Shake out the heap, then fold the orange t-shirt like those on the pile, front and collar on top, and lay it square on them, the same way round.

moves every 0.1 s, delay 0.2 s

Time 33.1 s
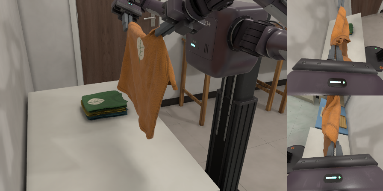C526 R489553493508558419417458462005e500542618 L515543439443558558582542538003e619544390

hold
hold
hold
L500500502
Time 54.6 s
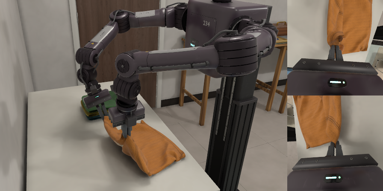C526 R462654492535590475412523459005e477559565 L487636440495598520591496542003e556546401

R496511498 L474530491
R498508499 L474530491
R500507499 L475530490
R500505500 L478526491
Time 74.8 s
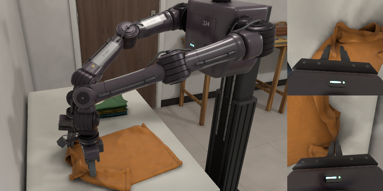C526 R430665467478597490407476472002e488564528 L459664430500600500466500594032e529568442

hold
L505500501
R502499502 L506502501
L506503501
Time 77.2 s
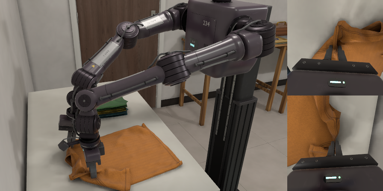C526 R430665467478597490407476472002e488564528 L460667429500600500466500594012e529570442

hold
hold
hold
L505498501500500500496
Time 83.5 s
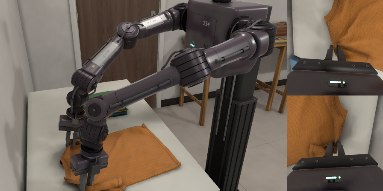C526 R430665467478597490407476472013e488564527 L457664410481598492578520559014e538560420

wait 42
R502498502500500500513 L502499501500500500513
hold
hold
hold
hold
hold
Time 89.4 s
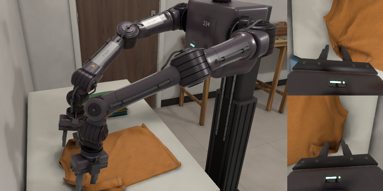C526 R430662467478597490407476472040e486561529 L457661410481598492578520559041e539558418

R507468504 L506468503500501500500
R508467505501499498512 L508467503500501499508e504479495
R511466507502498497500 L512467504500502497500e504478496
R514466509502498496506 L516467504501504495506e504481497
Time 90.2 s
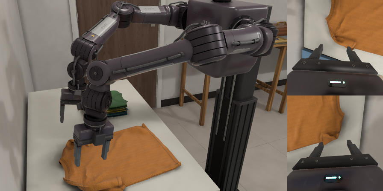C526 R438634471486599493407484467085e481542540 L466634413487599495584513553085e546538411

R519477513504495493500 L522477505502507493500
R517482511504496494500e504486496 L519482505502506493500
R511490507503498496500e504491494 L512490503501504496500
R504497503e503497494
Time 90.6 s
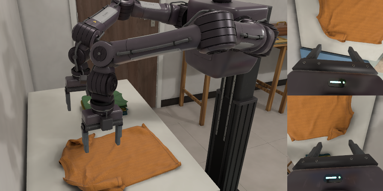C526 R446623477497600498409497459090e482534543 L475623415497600499590503544091e549532410

R501500502500500499500e501502495
hold
L501499502
hold
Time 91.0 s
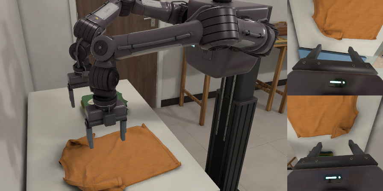C526 R448622478500600500409500458090e482533542 L477622415500600500591500542091e549531410

hold
hold
L501499501
hold
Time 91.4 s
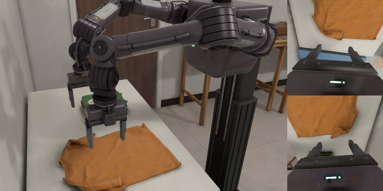C526 R448622478500600500409500458090e482533542 L477622415500600500591501542091e549531410

hold
R501501501500498500497 L504500510500503500497
R501503500500495500495 L508502519500506500495
R501505500500493500500 L510503523500508500500
R501505501500493501500 L511504525500509500500
R501505500500493501500 L511505527500510500500
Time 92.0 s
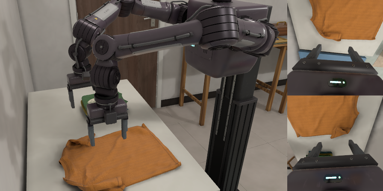C526 R448623478500600500411500454090e482534541 L479622420500600499593500536091e550531409

R500506500500492500493 L511505528500511500494
R500506500500492500500 L512506529500511500500
R501506500500491500496 L512506530501511499497
R501507500499491500500 L512506531501512499500e493499507
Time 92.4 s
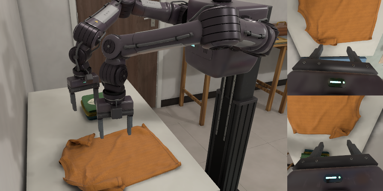C526 R447626477500600500418500443078e482535540 L483625432499600499598501521080e550531409

R500508499499491500496 L512507532500513500496
R500508500500490500500 L512507532500513500500
R501508500500489500496 L512507533500513500496
R501508499500489500500 L512508532500514500500
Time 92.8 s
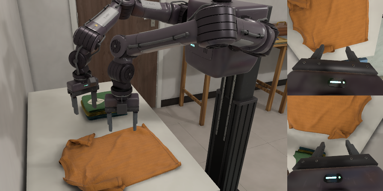C526 R447629476500600500427500432070e483536539 L488628446500600500600500502073e548531411

R501509498500490501495 L512509533500514500496
R500509499500490501500 L512508532500514500500
R500509500500489500496 L511508532500514500496
R500509499500489500500 L510509532500515500500
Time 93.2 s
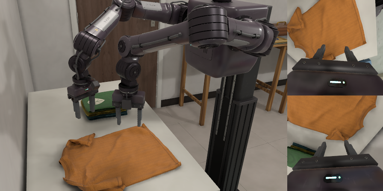C526 R447634476500600500439500421061e483538537 L493632460500600500598500481065e543532416

R501510499500489500495 L510510532501515500496e487502518
R501509498499488500500 L510509531501515500500
R501509499500488500496 L509508531500516500497
R500508499500487500500 L509508532500517500500
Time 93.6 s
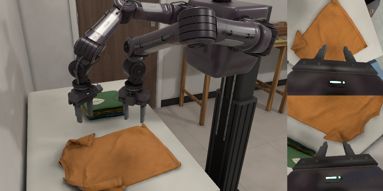C526 R447638475500600500454500411052e484540535 L497637474500600500591500459057e538533423

R501508498500486501496e501512494 L509508533500518500496
R501508498500486501500 L509508534500518500500
R501509498500486500497 L508508533500518500496
R500508497500487500500 L507508531500518501500
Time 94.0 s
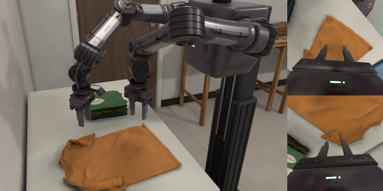C526 R446642474500600500473500404044e484543533 L501640488501600500577499436050e532535434

R501509498500488500496e502513492 L507509528500516501496
R502509498500490500500e502516493 L507509524500514500500
R501510499500492500497e502514493 L506510521501513500497
R501511499500493500500 L504511516501510500500
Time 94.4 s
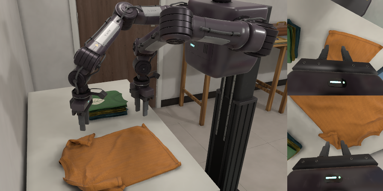C526 R446646472500600500492500400037e485547530 L504645502500600499558499418042e527537445

R502511500500495500500 L503511511500507500500
R502511500 L503511508500505500500e496505513
R502514500e505518493 L503514505
R501516500e505522493 L502517502500501501500
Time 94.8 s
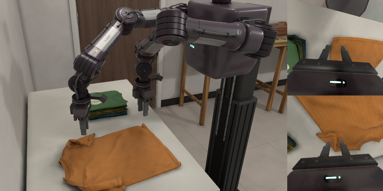C526 R446652472500600500501500400034e486551528 L505650508500600500545500411039e526540451

R502519501e506520493 L501521500500500500497e497520501
R501517500 L500522499500500500500e498525497
R502516500e507511492 L501522499e500526497
R502510501e505510494 L502513499e500517497
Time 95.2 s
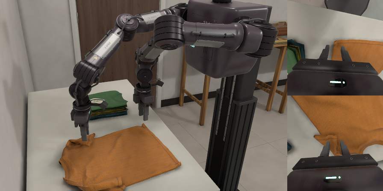C526 R446660472500600500501500400034e488558526 L505659509501600500544500410039e525548452

Re504508496
L501499500
hold
hold
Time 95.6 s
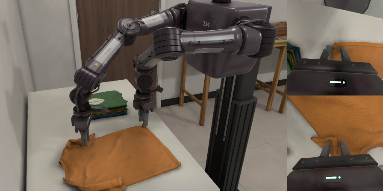C526 R446663472500600500501500400034e488560526 L505663509500600500544500410036e525552451

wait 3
R503498500 L501500499
hold
R502499500
L501499499
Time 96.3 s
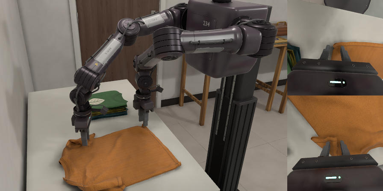C526 R446663472500600500501500400034e488560525 L505663509500600500544499410036e525552451

hold
L501500500
R502501501 L501502500
R502503501 L502504500
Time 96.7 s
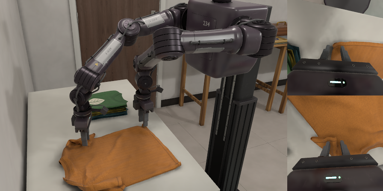C526 R446663471500600500501500400034e489560525 L505663509500600500544500410036e525552451

R502503501 L502505500
R502503502 L502505500
R502503502 L502505500e501508498
R502503501 L502504500e501511497
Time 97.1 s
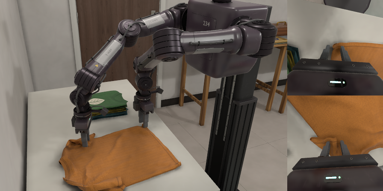C526 R446665471500600500501500400034e489562525 L505665509500600500544500410036e525554451

R502503501 L502505500e501509498
R503504502 L501505500e501508499
R502503502 L501504499e501506498
R502501501500500501497 L502502500
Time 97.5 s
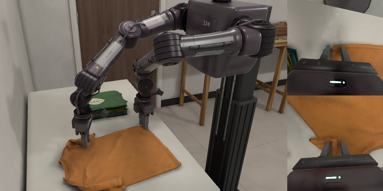C526 R446667472500600500501500400034e490563524 L505668509500600500544500410036e525558451

hold
hold
R502499501500500500490 L501500499500500500493
hold
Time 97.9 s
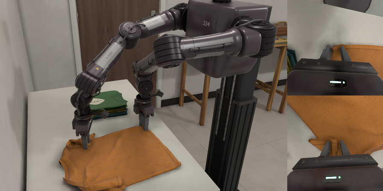C526 R446667472500600500501500400030e490563524 L506668509500600500544500410036e525558451

hold
hold
R503499502500500500495 L501499500500500500492
hold
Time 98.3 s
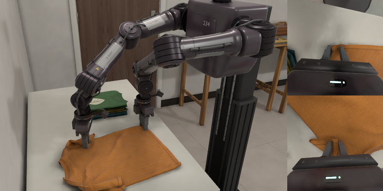C526 R446668472500600500501500400024e490564524 L506669509501600500544499410029e525558450

hold
hold
R502499501500500500494 L501500500500500501493
hold
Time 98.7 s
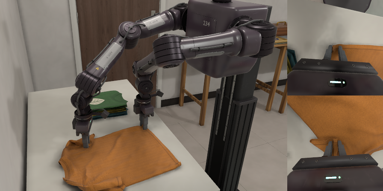C526 R446668472500600500501500400019e490563525 L506668509501600500544499410021e525558451

R502499501
hold
hold
R502499501500500500495 L501499500500500500495
hold
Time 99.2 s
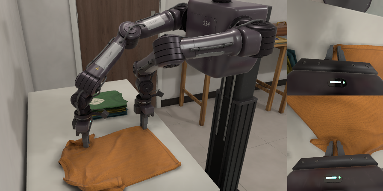C526 R446668472500600500502500400013e490563524 L506669509500600500544500410014e525558450

hold
hold
R502498501500500500495 L501500500500500500495
hold
hold
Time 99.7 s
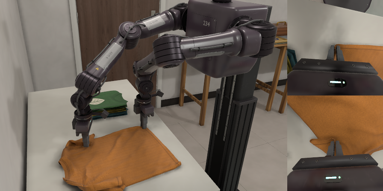C526 R446668472500600500502500400003e490564524 L506668509500600500544500410003e525558451

hold
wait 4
R502494499499501501500 L502497500
R502488497497503501500 L503493499e502504492
R502483496496505501500 L503490498e502504491
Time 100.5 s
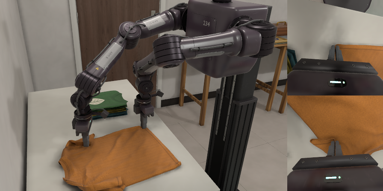C526 R446667471500600499501499400003e489563525 L506668509500600500544500410003e525558450

R502481495496505502500 L504490498501500500500e502501490
R502480495497505502500 L504489499e501498493
R501480494496505501500 L503489498
R501483495496505501500 L503490499
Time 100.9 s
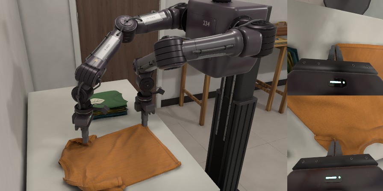C526 R446659469497600494494494400003e485557531 L507664508500600500544500410003e526559446

R502486496497504501500 L503492499
R502492498
hold
R501499500
